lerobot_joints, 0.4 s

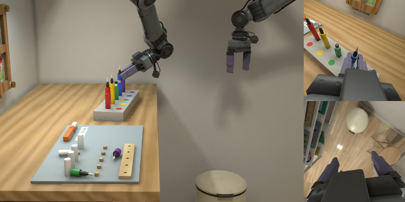R joints -58 12 -4 122 -8 -64 29, 80 -250 139, 0 0 -100, -17 -99 0, 94. L joints 32 -1 -91 50 -18 -102 158, 410 113 120, 40 77 -50, 89 -46 0, 19. Torso joints 696. Base. Camera -761 1309 437, 63 -74 -25, -76 -65 0
{"right_j1.pos": -57.6, "right_j2.pos": 12.1, "right_j3.pos": -3.5, "right_j4.pos": 122.3, "right_j5.pos": -8.1, "right_j6.pos": -63.5, "right_j7.pos": 29.2, "right_grip.pos": 100, "left_j1.pos": 31.9, "left_j2.pos": -0.9, "left_j3.pos": -90.8, "left_j4.pos": 49.8, "left_j5.pos": -18.5, "left_j6.pos": -101.8, "left_j7.pos": 157.5, "left_grip.pos": 20, "t1.pos": 696.4, "forward.pos": 0.0, "left.pos": 0.0, "turn_left.pos": 0.0}

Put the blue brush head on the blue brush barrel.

{"right_j1.pos": -57.7, "right_j2.pos": 12.1, "right_j3.pos": -3.5, "right_j4.pos": 122.3, "right_j5.pos": -8.1, "right_j6.pos": -63.4, "right_j7.pos": 29.2, "right_grip.pos": 100, "left_j1.pos": 31.8, "left_j2.pos": -1.9, "left_j3.pos": -91.6, "left_j4.pos": 47.4, "left_j5.pos": -17.8, "left_j6.pos": -100.3, "left_j7.pos": 157.5, "left_grip.pos": 13, "t1.pos": 696.4, "forward.pos": 0.0, "left.pos": -0.1, "turn_left.pos": 0.0}
